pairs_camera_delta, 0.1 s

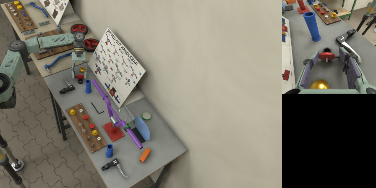R -393 -116 1600, 0 100 4, -98 1 -18, 58. Base. Camera 1263, 14 -61 -78

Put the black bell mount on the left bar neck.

position x=+1 y=-5 z=-5 rotation rx=+0.5 ry=-0.1 rz=+0.1 grip=-9 | base forward=+0 left=+0 turn_left=+0.0
